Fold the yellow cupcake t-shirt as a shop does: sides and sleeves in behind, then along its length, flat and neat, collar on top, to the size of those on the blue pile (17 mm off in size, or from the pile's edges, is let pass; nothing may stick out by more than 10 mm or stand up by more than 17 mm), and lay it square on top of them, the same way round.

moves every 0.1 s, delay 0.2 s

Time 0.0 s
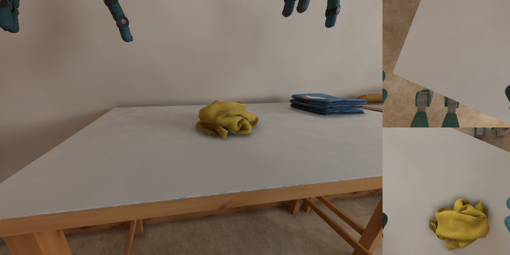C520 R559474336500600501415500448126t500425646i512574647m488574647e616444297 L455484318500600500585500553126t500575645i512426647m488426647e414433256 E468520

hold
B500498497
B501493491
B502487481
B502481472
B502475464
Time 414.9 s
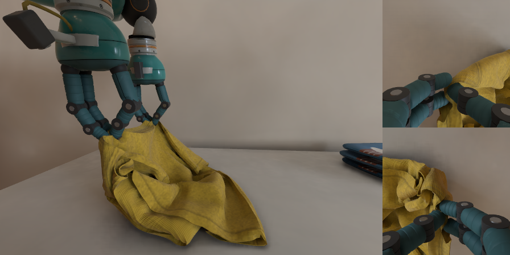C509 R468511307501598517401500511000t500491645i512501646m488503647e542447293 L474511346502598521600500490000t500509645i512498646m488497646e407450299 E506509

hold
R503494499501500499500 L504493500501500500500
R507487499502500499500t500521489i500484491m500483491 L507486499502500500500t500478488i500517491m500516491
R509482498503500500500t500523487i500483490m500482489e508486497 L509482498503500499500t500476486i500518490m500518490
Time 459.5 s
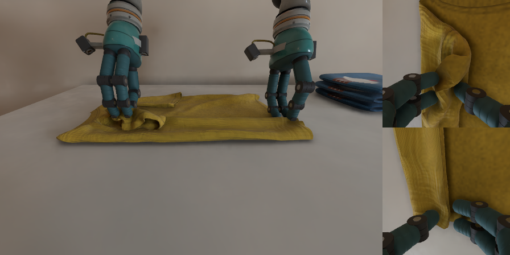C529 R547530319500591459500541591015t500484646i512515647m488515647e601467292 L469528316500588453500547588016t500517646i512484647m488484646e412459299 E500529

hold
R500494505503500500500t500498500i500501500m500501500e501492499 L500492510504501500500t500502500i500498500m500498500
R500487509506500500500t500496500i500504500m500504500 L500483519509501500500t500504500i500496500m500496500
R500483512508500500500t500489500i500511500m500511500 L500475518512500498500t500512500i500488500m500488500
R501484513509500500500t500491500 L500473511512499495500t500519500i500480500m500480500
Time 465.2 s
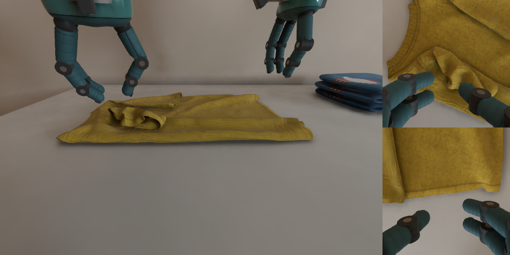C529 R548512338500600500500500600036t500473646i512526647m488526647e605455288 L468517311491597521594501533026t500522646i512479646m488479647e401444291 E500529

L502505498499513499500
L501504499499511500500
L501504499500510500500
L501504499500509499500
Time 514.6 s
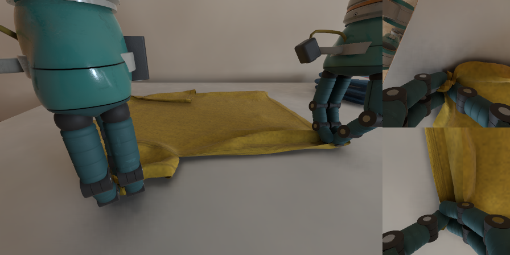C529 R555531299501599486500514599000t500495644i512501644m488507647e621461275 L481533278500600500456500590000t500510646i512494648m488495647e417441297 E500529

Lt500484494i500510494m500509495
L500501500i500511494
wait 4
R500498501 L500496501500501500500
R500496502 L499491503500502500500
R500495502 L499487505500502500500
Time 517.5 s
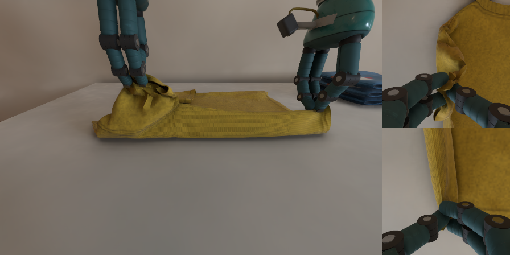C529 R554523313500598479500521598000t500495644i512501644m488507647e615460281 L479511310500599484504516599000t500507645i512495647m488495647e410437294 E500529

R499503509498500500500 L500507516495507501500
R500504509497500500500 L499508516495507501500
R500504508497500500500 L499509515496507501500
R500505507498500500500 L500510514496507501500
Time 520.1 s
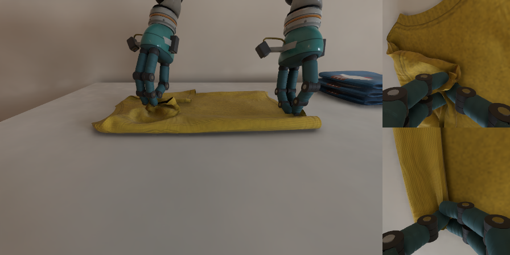C529 R553530325500594465500535594000t500495644i512501644m488507647e603467290 L477528332482590459536544582000t500507645i512495647m488496647e437459304 E500529

R500501504 L500502502499501501500
hold
hold
hold
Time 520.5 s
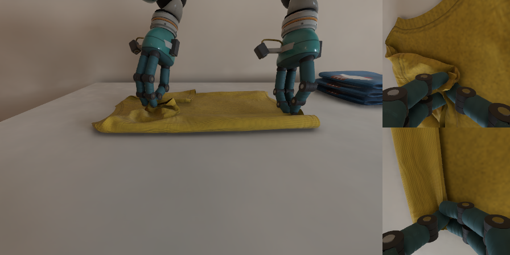C529 R553531326500593463500537593000t500495644i512501644m488507647e602468291 L477529333481588458537547580000t500507645i512495647m488496647e440460304 E500529

hold
Rt500507496i500498499 Lt500488494i500511495m500509495
Rt500501499i500503501m500497498 L500500501t500495497i500504497m500502498
R500500501t500493501i500511502m500504500 Lt500505499i500494499m500493499
Rt500490501i500514502m500508500 Lt500510500i500490499m500489500
Rt500489502m500509501 Lt500511501i500489500m500488501
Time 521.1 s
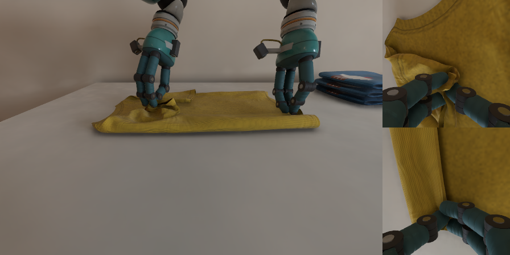C529 R553531326500593463500537593000t500494644i512502644m488507646e602468291 L477529333480588457537547580000t500507645i512494647m488495646e441460304 E500529

Rt500494501m500506500 Li500493501m500492501
Rm500502500 Lt500503500m500497500
hold
Lt500499500
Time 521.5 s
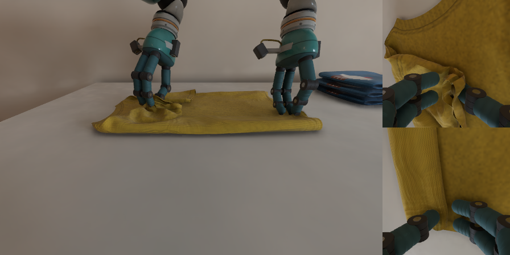C529 R553531327500593463500537593014t500484646i512515646m488515647e601468291 L477529333480588457537547580017t500518645i512484647m488483647e441460304 E500529

L500500501
R500500501 L501500502
hold
R500500502 L501500501
L500500501
L500500501
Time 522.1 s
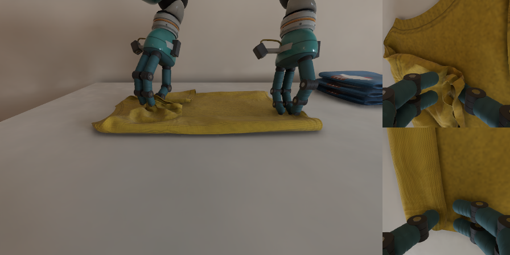C529 R553531327500593463500537593015t500484646i512515646m488515647e601468291 L477529334480588457537547580016t500517645i512484647m488484646e441461304 E500529

hold
hold
R500494507502500500500t500498500i500502500m500503500e498493501 L505496511504500498500t500503500i500498499m500498500
R500488515505500500500t500496500i500504500m500504500 L510492521508500496500t500505500i500496499m500496500
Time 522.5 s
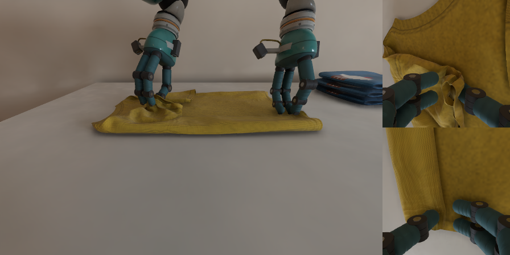C529 R553531327500593463500537593015t500484646i512515646m488515647e601468292 L478529334480588457537547580016t500517645i512484647m488484646e442461304 E500529

R500482520508500500500t500493500i500507500m500508500 L508488520510498497500t500512500i500488500m500488500
R501480521510500500500t500494500i500506500m500506500 L503487513511495500500t500515500i500485500m500485500
R500476523511500500500 L500482508513492501500
R500476525511500500500t500497500i500504500m500503500 L499479505514490502500t500502500i500498500m500498500
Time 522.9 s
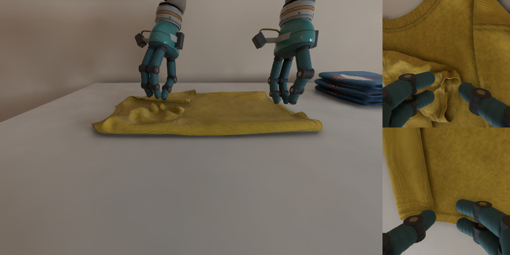C529 R553525334500596471500529596024t500479646i512520646m488520647e600465292 L480526341484593468536536586031t500525646i512477646m488477646e444459304 E500529

R500484529510500500500t500496500i500504500m500504500 L498477503514489503500t500506500i500493500m500494500
R500495532508500500500 L497475501514489504500t500513500i500486500m500486500e485472494
R501500534507500500500 L493472498512490507500t500522500i500478500m500478500e491470493
R501502534507500499500 L489470493509491510500i500482500m500482500
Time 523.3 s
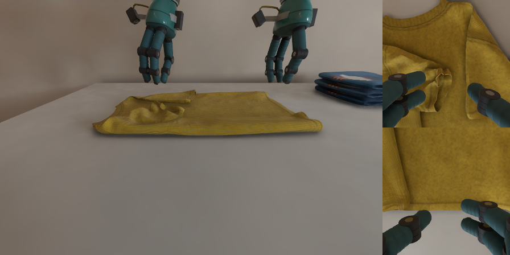C529 R553517346500599486500514599034t500474646i512525646m488525647e598460293 L480517344484598485522518596049t500534646i512468647m488468647e437449303 E500529

R501503533506500500500 L486469489508492511500
R502505530505500500500 L482471486507492511500
R502505528505500500500 L482473485506493509500
R501505523504500500500 L484476486505494508500
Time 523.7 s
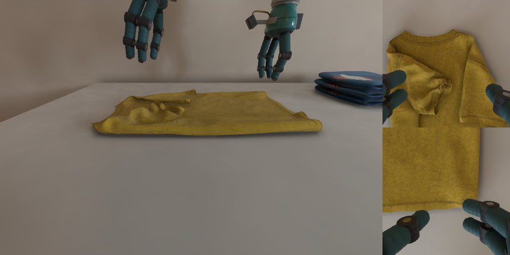C529 R554518361500600494500506600036t500473646i512526646m488526647e590461297 L475504341471596497507505600088t500553646i512448647m488448647e433437299 E500529

R501503514 L490486491
R500501505 L497496497
R500500501501500499500
hold
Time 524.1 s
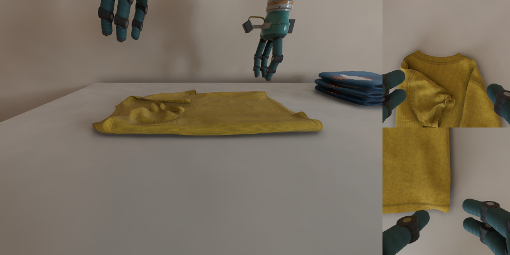C529 R554520369499600498500502600036t500473646i512526646m488526647e582462300 L469496336463593500500500600089t500554646i512447647m488448647e429429296 E500529

hold
R500503500 L509506504500500498500t500493500i500504500m500504500
R500506501 L518512507500500495500t500485500i500512500m500512500
R500508501 L523517509500500492500t500487500
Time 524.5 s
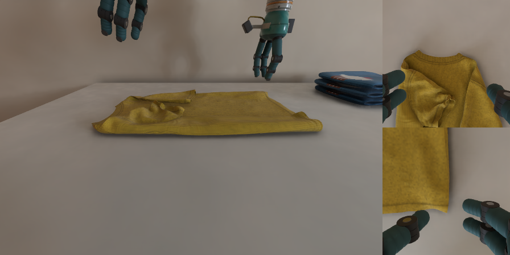C529 R554520369500600499500501600036t500473646i512526646m488526647e582462300 L469496336463593500500500600089t500554646i512447647m488448647e429429296 E500529

R499508501501500501500 L525519511500500491500i500512500m500512500
R499509501 L525522511500500490500i500512500m500512500
R500509501 L524525511500500489500t500498500i500512500m500512500
R499510501e498501501 L522526511501501489500t500493500i500512500m500512500
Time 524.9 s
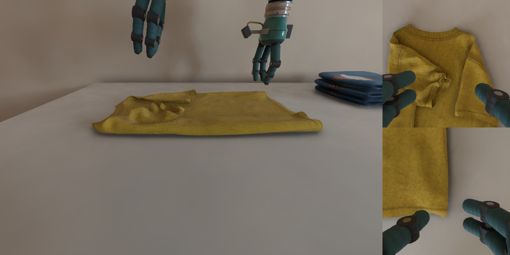C529 R554523370500600500500500600036t500473646i512526646m488526647e582464300 L480504340474597499500501600063t500540646i512460647m488460647e434434299 E500529

R499510501 L519527511501502489500t500488500i500512500m500512500
R499509501 L516526510500505490500t500488500i500505500m500505500
R499508500 L513524508499508492500t500489500i500505500m500505500
R500507500 L509522506499508493500t500497499i500504499m500504499
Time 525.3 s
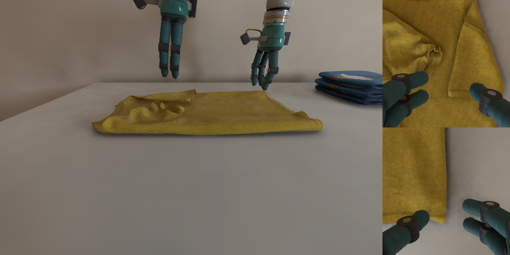C529 R554527370500600500500500600036t500473646i512526646m488526647e582465300 L489515345490600500502500600041t500532646i512474647m488474647e436442301 E500529

R500506500 L506519505500507494500t500497500i500503500m500503500
R500504500 L503511503t500496499i500503499m500503499
L501503501500502499500t500491498i500505499m500505499
Lt500499500i500501500m500501500
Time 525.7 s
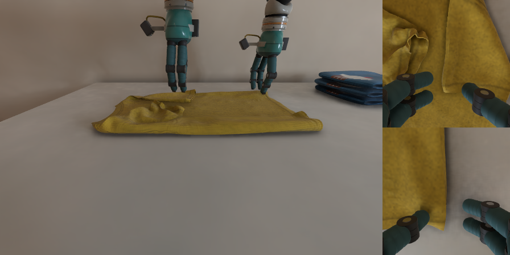C529 R554530370499600500500500600036t500473646i512526646m488526647e581467300 L493524348499600500513501599030t500525645i512478646m488478646e436450303 E500529

L500500500t500501501i500499501m500498501
Rt500501500m500499500 Lm500497501
R500500501i500499500 L500503500
R501501501 L501506500i500499500
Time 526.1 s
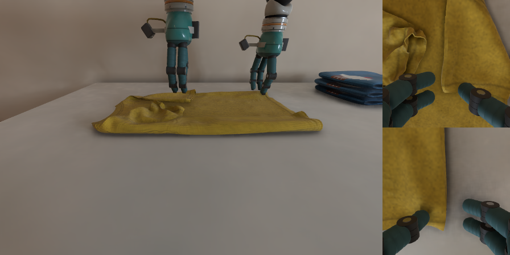C529 R554530370499600500500500600036t500473646i512526646m488526647e581467300 L493524348500600500514500599027t500523645i512479647m488479647e436451303 E500529

R501501501 L501509499
R501501502500500499500 L500510499e501501500
R501501502 L500511499501499500500
R501502501 L501510500
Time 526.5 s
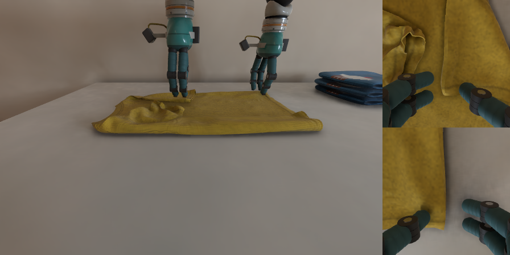C529 R554531371500600500500500600035t500474646i512525646m488525647e581467300 L493527348500600500514500599028t500523646i512478647m488478647e436452303 E500529

R501502501 L501509499
R501501501 L501507499
L501504499
L500502500
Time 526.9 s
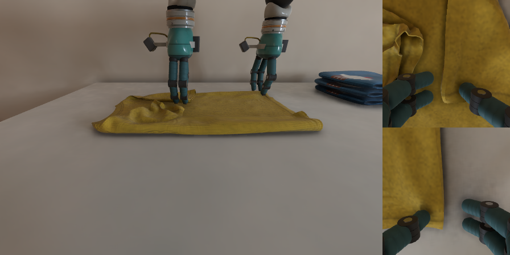C529 R555531371500600500500500600035t500474646i512525646m488525647e580467301 L494531347500600501513500599028t500523646i512478647m488478647e437453303 E500529

hold
L500500500
Lt500499500i500501500m500501500
Lt500496499i500503499m500503499
L500500502t500496500i500504500m500504500
Lt500498499i500502499m500502499
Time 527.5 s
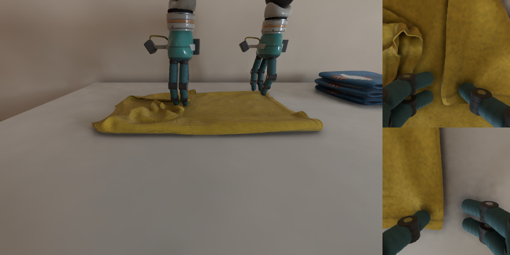C529 R555531371500600500500500600035t500474646i512525646m488525647e580467301 L494532347500600500513500599028t500523646i512478647m488478647e437454303 E500529

L501500502t500495498i500504499m500504499
L501500502t500496500i500504500m500504500
L500500502t500497501
L500500502t500498501i500503501m500503501
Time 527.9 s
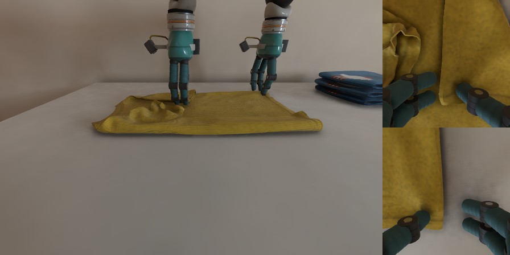C529 R555531371500600500500500600035t500474646i512525646m488525647e580467301 L494532348500600500513500599020t500519645i512482646m488482646e437454304 E500529

Lt500496500i500504500m500504500
L500500502t500495500i500504500m500505500
Li500505500m500505500
L500500501t500496500i500504500m500505500
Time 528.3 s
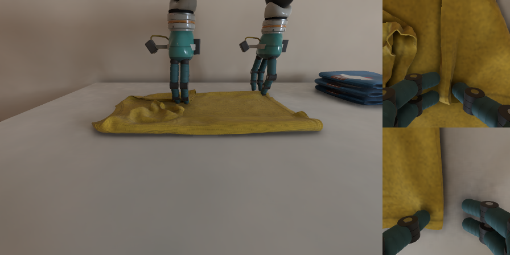C529 R555531371500600500500500600035t500474646i512525646m488525647e580467301 L494532349500600500513500599012t500515645i512486647m488486647e438454304 E500529

Lt500496500i500505500m500505500
Lt500495500i500505500m500505500
Lt500495500i500505500m500505500
Lt500495500i500505500m500505500
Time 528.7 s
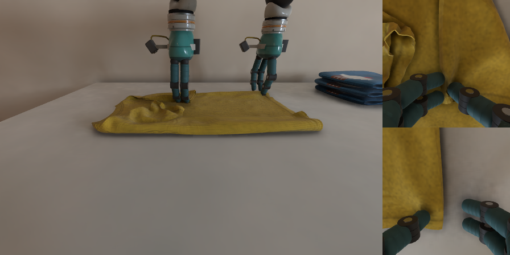C529 R555531371500600500500500600035t500474646i512525646m488525647e580467301 L494532349500600500513500599002t500510645i512491647m488491647e438455304 E500529

Lt500494500i500506500m500506500
Lt500498499i500507499m500507499
Lt500493497i500506498m500506497
Lt500488494i500509495m500510495
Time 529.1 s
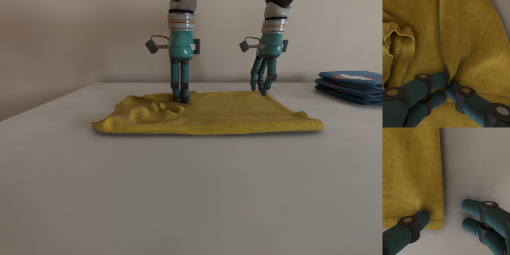C529 R555531371500600500500500600035t500474646i512525646m488525647e580467301 L494532349500600500513500599000t500508647i512494648m488494648e438454304 E500529

Lt500484492i500511494m500512494
Lt500484493i500511495
R500501500
R500503500
R500503500
R500503501
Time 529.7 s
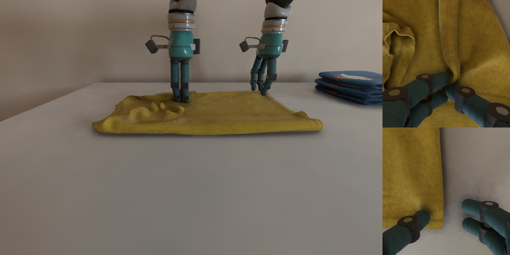C529 R555531371500600500500500600035t500474646i512525646m488525647e580468301 L494532349500600501513500599000t500507647i512495647m488495648e438454304 E500529

R500503501
R500503500
hold
R500503500
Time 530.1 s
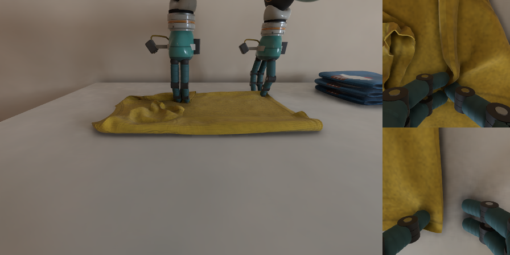C529 R555532372500600500500500600035t500473646i512525646m488525647e579468301 L494532349500600501513499599000t500507647i512495648m488495648e438454304 E500529

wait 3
Rt500501500m500499500
R500503499t500505499i500497499m500496499
Rt500505500i500495500m500495500
R501503498m500495500
Rt500504501i500496501m500496501
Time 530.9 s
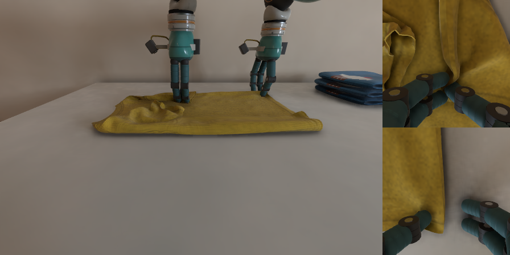C529 R554533371500600500500500600029t500477645i512523646m488522646e580468301 L494532349500600501513500599000t500507647i512495648m488495648e438455304 E500529

R501503498t500504500i500496500m500495500
R501503498t500504500i500495500m500495500
Rt500505500i500495500m500495500
R501503499i500495500m500495500
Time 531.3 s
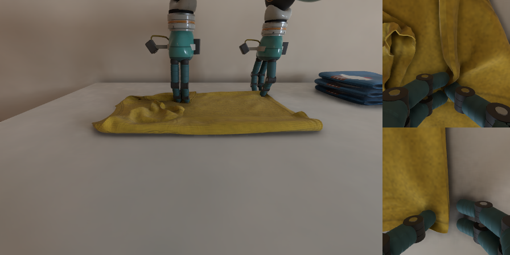C529 R554533370500600500500500600021t500480645i512519647m488518647e581468301 L494532349500600501513499599000t500507647i512495648m488495648e438455304 E500529

R501504498t500504500i500495500m500495500
R501504498t500504500i500495500m500495500
R501503498t500504501i500495500m500495500
Rt500504501i500495500m500495500
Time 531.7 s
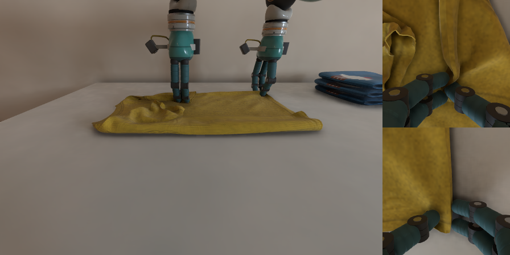C529 R554533369500600500500500600011t500485645i512513647m488512647e582468300 L494532349500600501513499599000t500507647i512495648m488495648e438455304 E500529

R501504499t500504500i500495500m500494500
Rt500505500i500495500m500494500
Rt500501500i500494500m500494500
R501504501i500494500m500494499
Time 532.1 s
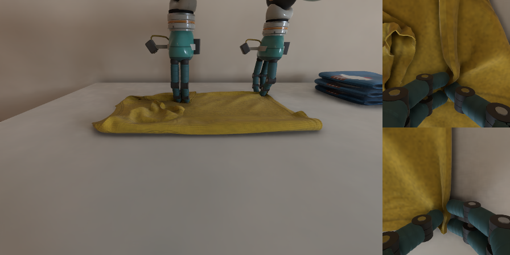C529 R554532369500600500500500600002t500489646i512508647m488507647e583468300 L494532349500600501513499599000t500507647i512495648m488495648e438455304 E500529

Ri500494500
R501503500t500506498i500496498m500495498
Rt500512496i500493496m500492496
Rt500516493i500490494m500489494
hold
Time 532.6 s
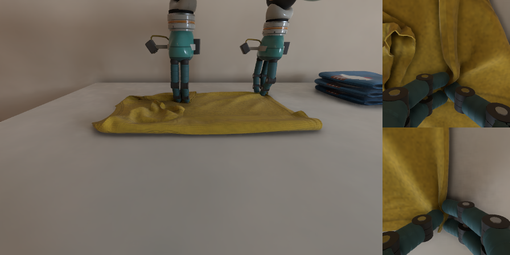C529 R554532369500600500500500600000t500490646i512503647m488503647e583468300 L494532349500600501513500599000t500507647i512495648m488495648e438455304 E500529

Ri500491495
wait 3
R501500500 L499495500501501499500
R501497499 L498490499502503499500
R501494497501500500500 L497487498503504499500
R500493496502500500500t500513494 L497487497503504499500
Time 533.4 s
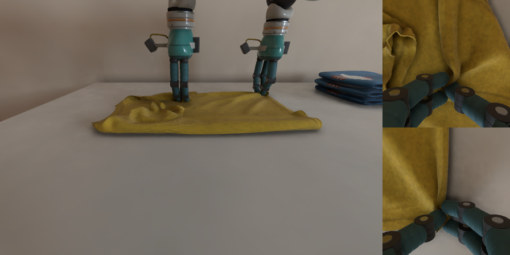C529 R555532369500600500500500600000t500491645i512503646m488503647e584468300 L494530349501600502514498599000t500507647i512495648m488495648e437454304 E500529

R500492496 L497488497503504500500
R500492496501500500500 L496489497503504500500
R500493495501500500500 L496491496503505499500
R500494494502500500500 L495492495503506499500
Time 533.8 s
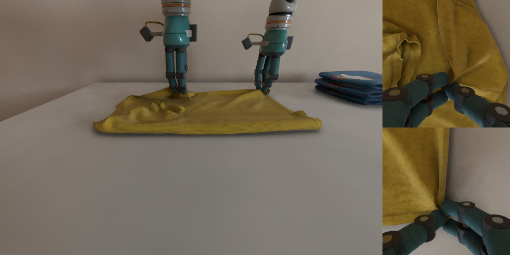C529 R555529367500600502500498600000t500491645i512503646m488503647e587466299 L492525348501600506520494598000t500507647i512495648m488495648e433450303 E500529

R500494493503500500500 L495493494503506499500
R500494491503500500500 L495494493503507499500
R501495490504500500500 L495495492503507499500
R501495490505500500500 L494496492503507499500
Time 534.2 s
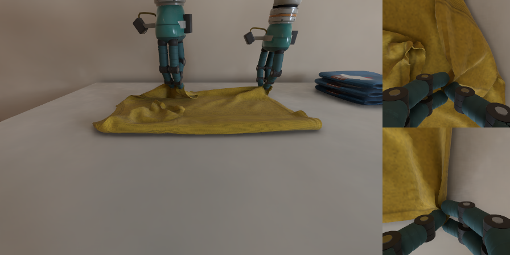C529 R555526364500600506500494600000t500491645i512503646m488503647e592465297 L490521346504599511529488595000t500507647i512495648m488495648e428446301 E500529

R501496489504500500500 L494498492503507499500
R500498489504500501500 L495499492503507499500
R500499489505500501500 L495499492503507498500
R501499489505500500500 L495499492503508498500
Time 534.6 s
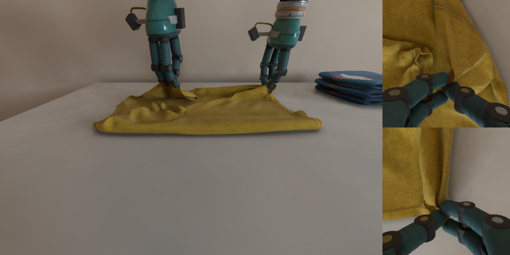C529 R555524360500599513500487599000t500491645i512503646m488503647e599463293 L488520343507599515539483591000t500507647i512495648m488495648e421444299 E500529

R501500489504500500500 L495499491503508498500
R501501489504500500500 L495500491503507498500
R501502490505500500500e511495492 L494502491503507498500
R501503490504500500500 L494503491503507498500
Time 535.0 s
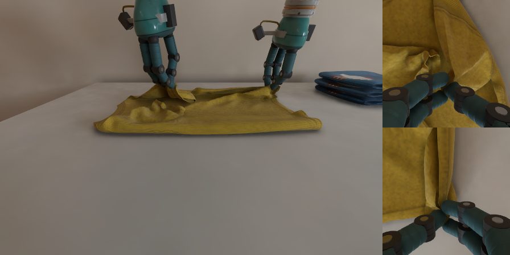C529 R555524355500598521500479598000t500491645i512503646m488503647e607462288 L486519338512597520549477584000t500507647i512495648m488495648e413443297 E500529

R500504491504500500500 L494504491503506498500
R500506492504500500500 L494505491503506498500
R501506493504500500500 L495506491503506498500e488499494
R500506493504500500500 L496506492503506498500
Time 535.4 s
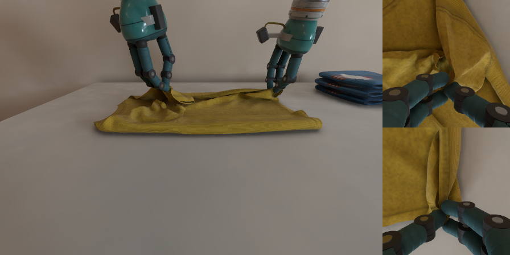C529 R555525351500596527500473596000t500491645i512503646m488502647e610461285 L484520335517596522556472578000t500507647i512495648m488495648e409444295 E500529

R500505494504500500500 L496505493503506498500
R500506494503500500500 L496507493502505498500
R500505495503500500500 L497506494502505498500
R500505496503500500500 L498507494502505498500
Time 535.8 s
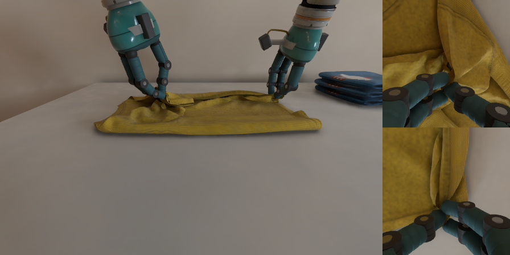C529 R555528349500595533500467595000t500491645i512503646m488502647e613462283 L482523331522594525562467571000t500507647i512495648m488495648e404444292 E500529

R500505497503500500500 L498506495501504498500
R500505497502500500500 L498505496501503499500
R500503498 L499503497
R500501499501500500500
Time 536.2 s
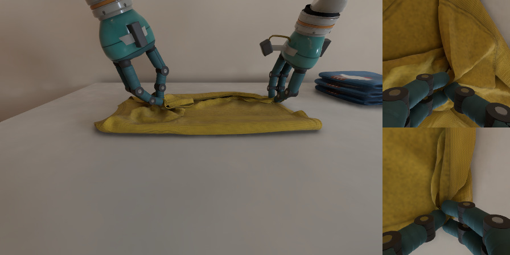C529 R555530347500593537500463593000t500491645i512503646m488502646e615463281 L481526329526593526565463567000t500506647i512495648m488495648e400446291 E500529

hold
hold
hold
R500500499 L500501499
